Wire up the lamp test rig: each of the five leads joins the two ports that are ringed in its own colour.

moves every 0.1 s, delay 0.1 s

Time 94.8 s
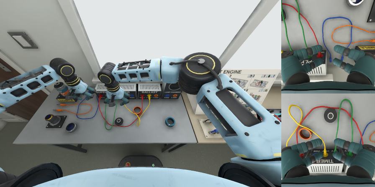C552 R467617323500600500400500500023t519480609i519520609m481520609r481481609e540544301 L417617332500600500400500503023t519519609i519480609m481480609r481519609e380557266 E500552

B499512500
hold
hold
hold
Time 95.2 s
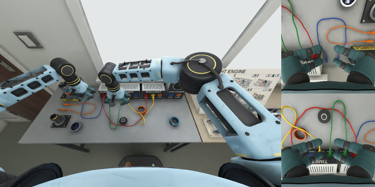C552 R467616323499600500400499500023t519480609i519520609m481520609r481481609e539544301 L417616332500600500400500503023t519519609i519480609m481480609r481519609e379557266 E500552

hold
hold
hold
hold
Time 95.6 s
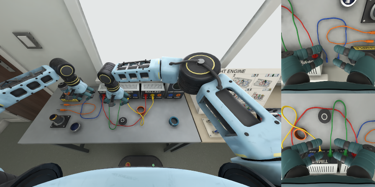C552 R467617323500600500400500500023t519480609i519520609m481520609r481481609e539544301 L417617332500600500400500503023t519519609i519480609m481480609r481519609e379557265 E500552

hold
hold
hold
hold
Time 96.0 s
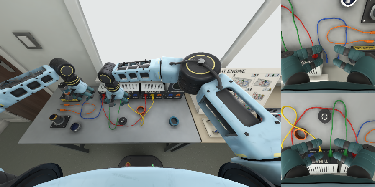C552 R467616323499600500400499500023t519480609i519520609m481520609r481481609e539544301 L416616332500600500400500503023t519519609i519480609m481480609r481519609e379557265 E500552

L501514498
L502530498500499500500
L502551497500498500500
L503562497
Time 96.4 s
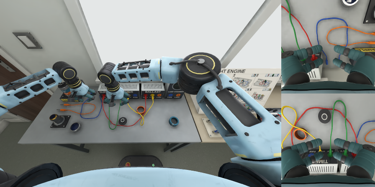C552 R467616323499600500400499500023t519480609i519520609m481520609r481481609e539544301 L417625332500600499400500502023t519519609i519480609m481480609r481519609e379560266 E500552

L502565497501498500500
L502560497
L501548498
L501537498
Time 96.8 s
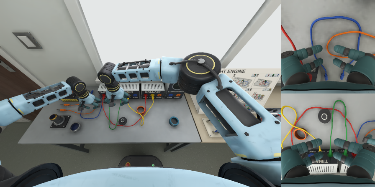C552 R467616323500600500400500500023t519480609i519520609m481520609r481481609e539544301 L417646331500600499400500500023t519519609i519480609m481480609r481519609e382566268 E500552

L501522499
hold
hold
Lt500501501m500501501r500501501
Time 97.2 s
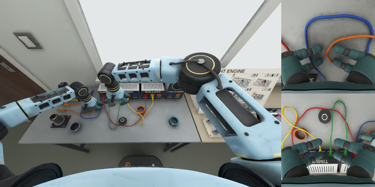C552 R466617323499600500400499500023t519480609i519520609m481520609r481481609e538544301 L417650332501600501400501500022t519519608i519481608m481480608r481519608e382568269 E500552

hold
Lt500501502
hold
Li500499502r500501502
Lr500502502
hold
Lt500502503m500502502
Lt500496502i500504502m500505501r500496502
Lt500496501i500504501r500496501
Lt500495500i500505500m500505500r500495500
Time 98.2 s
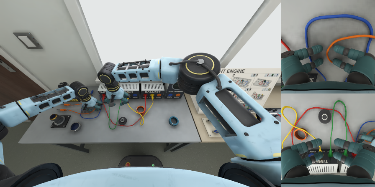C552 R466616323499600500400499500023t519480609i519520609m481520609r481481609e538545301 L417650332501600500400501500016t519516609i519483609m481482609r481517609e382568269 E500552

Lt500495500i500505500m500505500r500495500
Li500505500m500505500r500495500
Lt500496501i500504501r500496501
Lt500496501i500504501m500504501r500496501
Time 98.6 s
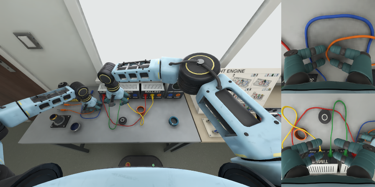C552 R466616323499600500400499500023t519480609i519520609m481520609r481481609e538545301 L417650332501600501400501500005t519510608i519489608m481487608r481511608e382568269 E500552

Li500504501m500504501r500496501
Lt500496501m500504501r500496501
Li500504501m500504501r500496501
Lt500496501i500501501m500504501r500496501
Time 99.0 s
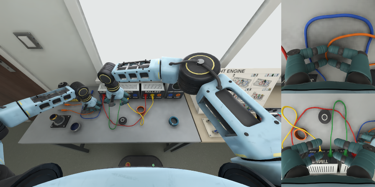C552 R466616323499600500400499500023t519480609i519520609m481520609r481481609e538544301 L417650331500600500400500500000t519507608i519492608m481491608r481506608e382568269 E500552

Lt500502501i500499501m500504501r500496501
Lm500502501r500500501
Lt500495496i500509494m500508494r500492494
Lt500489491i500517486m500516486r500484485
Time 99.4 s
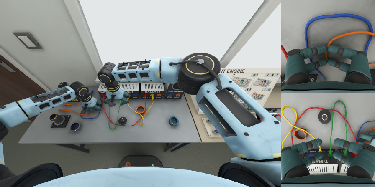C552 R466616323499600500400499500023t519480609i519520609m481520609r481481609e538545301 L417650332500600501400500500000t519507608i519492608m481492608r481506608e382568269 E500552

Lt500485487i500521479m500521479r500479478
L500502499i500519481m500520480r500480480
L500488499i500519481
L500473499t500487489r500481480
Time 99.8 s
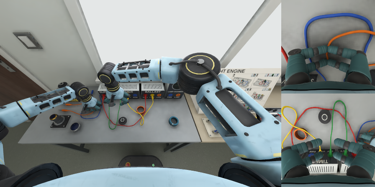C552 R466616323499600500400499500023t519480609i519520609m481520609r481481609e538544301 L417650331500600500400500500000t519505607i519494607m481493607r481505608e382568268 E500552

L501458500e494483497
L501453499
L502453498499500500500
L501454499
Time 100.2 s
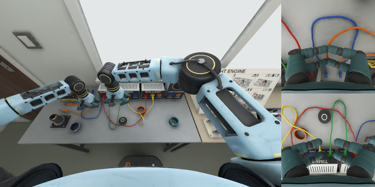C552 R467616323499600500400499500023t519480609i519520609m481520609r481481609e539544301 L417636331500600500400500500000t519505607i519494607m481493608r481505608e380562266 E500552

L500455500
L500455499
L500455499
L500455498
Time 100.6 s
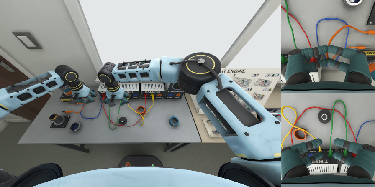C552 R467616323500600500400500500023t519480609i519520609m481520609r481481609e539544301 L417620331500600500400500500000t519505607i519494607m481493608r481505608e379558265 E500552

L500455498
L499455499
L500455499
L500455499
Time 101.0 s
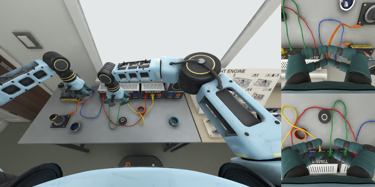C552 R467616323500600500400500500023t519480609i519520609m481520609r481481609e539544301 L416605331500600500400500500000t519505607i519494607m481493608r481505608e378555265 E500552

L500455499
L500455498
Re499502500 L500455496e502487505
L502455493e503486505
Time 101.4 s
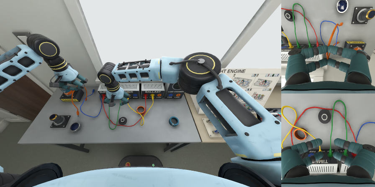C552 R467616323500600500400500500023t519480609i519520609m481520609r481481609e539544301 L416590330500600500400500500000t519505607i519494607m481493608r481505608e379552266 E500552

L503456489
L504458486
L505459482
L506460480
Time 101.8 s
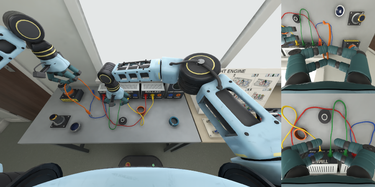C552 R467616323500600500400500500023t519480609i519520609m481520609r481481609e539545301 L417575327500600500400500500000t519505607i519494607m481493608r481505608e379547266 E500552

L507461478e500484497
L507461478e500476494
L507464479e500473492
L506469482e500475491
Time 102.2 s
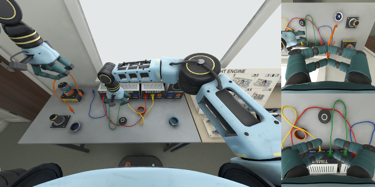C552 R467616323500600500400500500023t519480609i519520609m481520609r481481609e539545301 L419562320500600500400500500000t519505607i519494607m481493608r481505608e379541264 E500552

L504480488e501482494
hold
hold
hold
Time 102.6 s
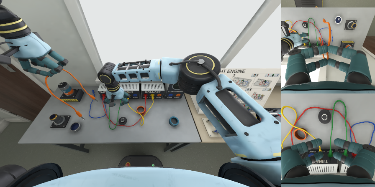C552 R467616323500600500400500500023t519480609i519520609m481520609r481481609e539545301 L420557317500600500400500500000t519505607i519494607m481493608r481505608e379536262 E500552

hold
hold
hold
hold
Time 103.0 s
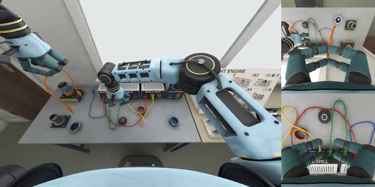C552 R467616323500600500400500500023t519480609i519520609m481520609r481481609e539545301 L420557317500600499400500500000t519505607i519494607m481493608r481505608e379536262 E500552

hold
hold
hold
hold
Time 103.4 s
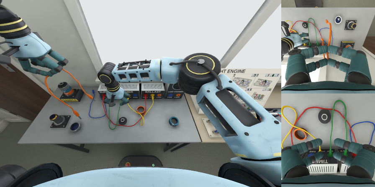C552 R467616323500600500400500500023t519480609i519520609m481520609r481481609e539545301 L420558317500600499400500500000t519505607i519494607m481493608r481505608e379536262 E500552

hold
hold
hold
hold
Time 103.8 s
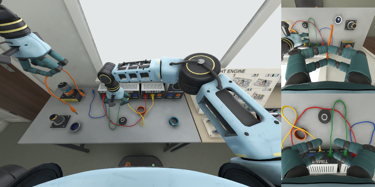C552 R467616323500600500400500500023t519480609i519520609m481520609r481481609e539545301 L420558317500600499400500500000t519505607i519494607m481493608r481505608e379536262 E500552

hold
hold
hold
hold
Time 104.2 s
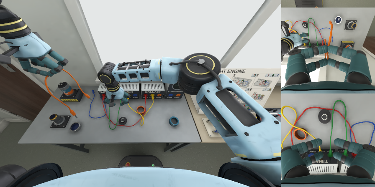C552 R467616323500600500400500500023t519480609i519520609m481520609r481481609e539545301 L420558317500600499400500500000t519505607i519494607m481493608r481505608e379536262 E500552

hold
hold
hold
hold
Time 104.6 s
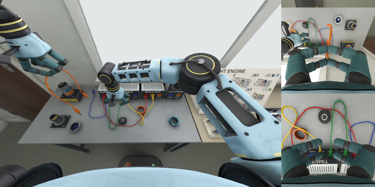C552 R467616323500600500400500500023t519480609i519520609m481520609r481481609e539545301 L420558317500600499400500500000t519505607i519494607m481493608r481505608e379536262 E500552

hold
hold
hold
hold
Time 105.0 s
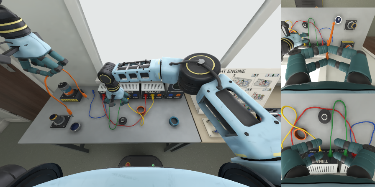C552 R467616323500600500400500500023t519480609i519520609m481520609r481481609e539545301 L420558317500600499400500500000t519505607i519494607m481493608r481505608e379536262 E500552

hold
hold
hold
hold
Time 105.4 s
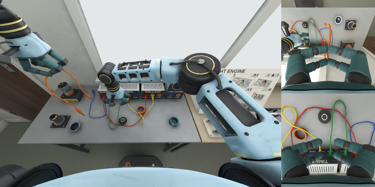C552 R467616323500600500400500500023t519480609i519520609m481520609r481481609e539545301 L420558317500600499400500500000t519505607i519494607m481493608r481505608e379536262 E500552

hold
hold
hold
hold
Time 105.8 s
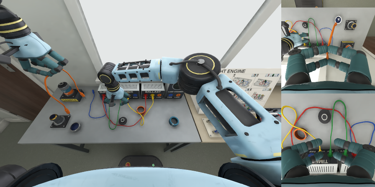C552 R467616323500600500400500500023t519480609i519520609m481520609r481481609e539545301 L420558317500600499400500500000t519505607i519494607m481493608r481505608e379536262 E500552

hold
hold
hold
hold
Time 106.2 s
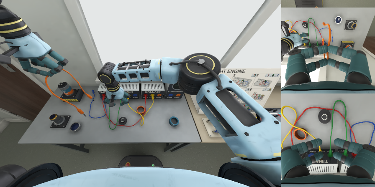C552 R467616323500600500400500500023t519480609i519520609m481520609r481481609e539545301 L420558317500600499400500500000t519505607i519494607m481493608r481505608e379536262 E500552

hold
hold
hold
hold
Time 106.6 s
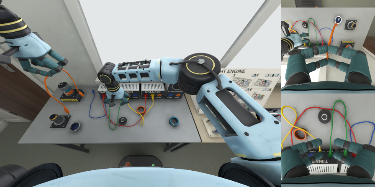C552 R467616323500600500400500500023t519480609i519520609m481520609r481481609e539545301 L420558317500600499400500500000t519505607i519494607m481493608r481505608e379536262 E500552

hold
hold
hold
hold
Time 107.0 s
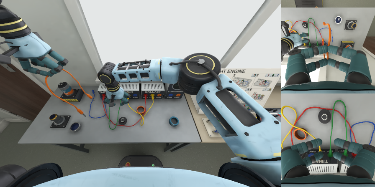C552 R467616323500600500400500500023t519480609i519520609m481520609r481481609e539545301 L420558317500600499400500500000t519505607i519494607m481493608r481505608e379536262 E500552

hold
hold
hold
hold
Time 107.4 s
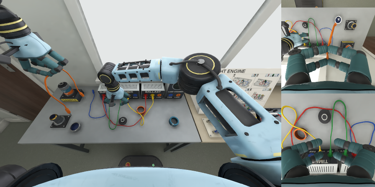C552 R467616323500600500400500500023t519480609i519520609m481520609r481481609e539545301 L420558317500600499400500500000t519505607i519494607m481493608r481505608e379536262 E500552

hold
hold
hold
hold
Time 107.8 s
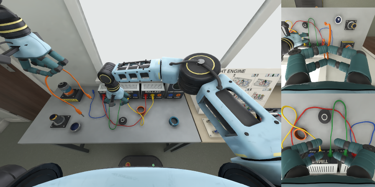C552 R467616323500600500400500500023t519480609i519520609m481520609r481481609e539545301 L420558317500600499400500500000t519505607i519494607m481493608r481505608e379536262 E500552

hold
hold
hold
hold
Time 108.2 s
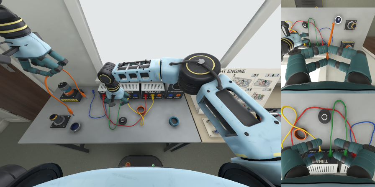C552 R467616323500600500400500500023t519480609i519520609m481520609r481481609e539545301 L420558317500600499400500500000t519505607i519494607m481493608r481505608e379536262 E500552

hold
hold
hold
hold
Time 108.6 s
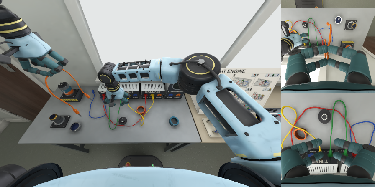C552 R467616323500600500400500500023t519480609i519520609m481520609r481481609e539545301 L420558317500600499400500500000t519505607i519494607m481493608r481505608e379536262 E500552

hold
hold
hold
hold
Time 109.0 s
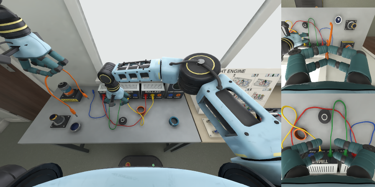C552 R467616323500600500400500500023t519480609i519520609m481520609r481481609e539545301 L420558317500600499400500500000t519505607i519494607m481493608r481505608e379536262 E500552

hold
hold
hold
hold
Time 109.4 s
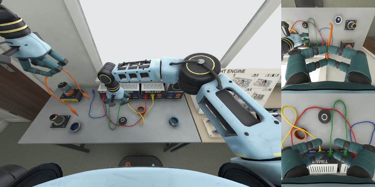C552 R467616323500600500400500500023t519480609i519520609m481520609r481481609e539545301 L420558317500600499400500500000t519505607i519494607m481493608r481505608e379536262 E500552

hold
hold
hold
hold
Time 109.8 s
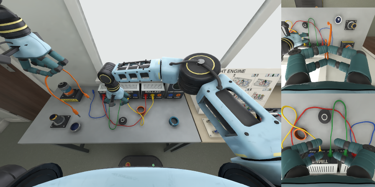C552 R467616323500600500400500500023t519480609i519520609m481520609r481481609e539545301 L420558317500600499400500500000t519505607i519494607m481493608r481505608e379536262 E500552

hold
hold
hold
hold
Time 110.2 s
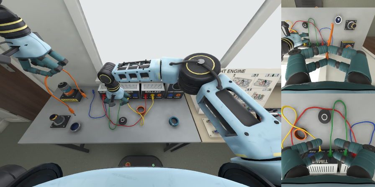C552 R467616323500600500400500500023t519480609i519520609m481520609r481481609e539545301 L420558317500600499400500500000t519505607i519494607m481493608r481505608e379536262 E500552

hold
hold
hold
hold
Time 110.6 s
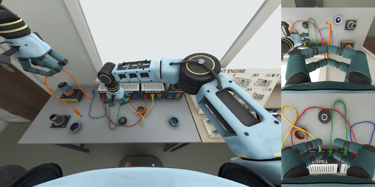C552 R467616323500600500400500500023t519480609i519520609m481520609r481481609e539545301 L420558317500600499400500500000t519505607i519494607m481493608r481505608e379536262 E500552

hold
hold
hold
hold
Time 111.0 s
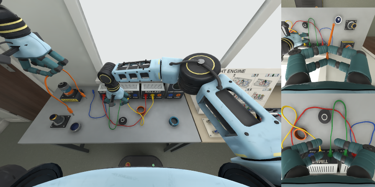C552 R467616323500600500400500500023t519480609i519520609m481520609r481481609e539545301 L420558317500600499400500500000t519505607i519494607m481493608r481505608e379536262 E500552

hold
hold
hold
hold
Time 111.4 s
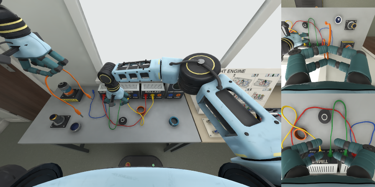C552 R467616323500600500400500500023t519480609i519520609m481520609r481481609e539545301 L420558317500600499400500500000t519505607i519494607m481493608r481505608e379536262 E500552

hold
hold
hold
hold
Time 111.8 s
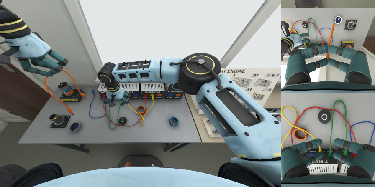C552 R467616323500600500400500500023t519480609i519520609m481520609r481481609e539545301 L420558317500600499400500500000t519505607i519494607m481493608r481505608e379536262 E500552

hold
hold
hold
hold
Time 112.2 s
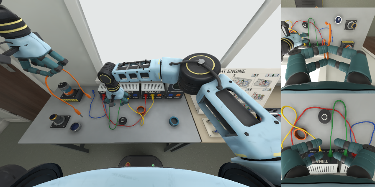C552 R467616323500600500400500500023t519480609i519520609m481520609r481481609e539545301 L420558317500600499400500500000t519505607i519494607m481493608r481505608e379536262 E500552

hold
hold
hold
hold
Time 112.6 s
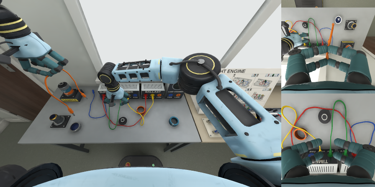C552 R467616323500600500400500500023t519480609i519520609m481520609r481481609e539545301 L420558317500600499400500500000t519505607i519494607m481493608r481505608e379536262 E500552

hold
hold
hold
hold
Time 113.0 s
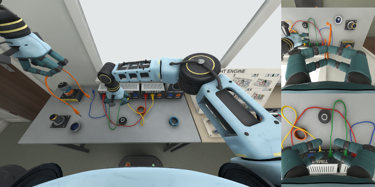C552 R467616323500600500400500500023t519480609i519520609m481520609r481481609e539545301 L420558317500600499400500500000t519505607i519494607m481493608r481505608e379536262 E500552

hold
hold
hold
hold
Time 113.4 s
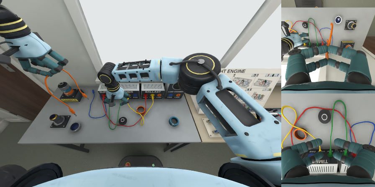C552 R467616323500600500400500500023t519480609i519520609m481520609r481481609e539545301 L420558317500600499400500500000t519505607i519494607m481493608r481505608e379536262 E500552

hold
hold
hold
hold
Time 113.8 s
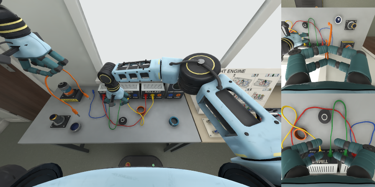C552 R467616323500600500400500500023t519480609i519520609m481520609r481481609e539545301 L420558317500600499400500500000t519505607i519494607m481493608r481505608e379536262 E500552

hold
hold
hold
hold
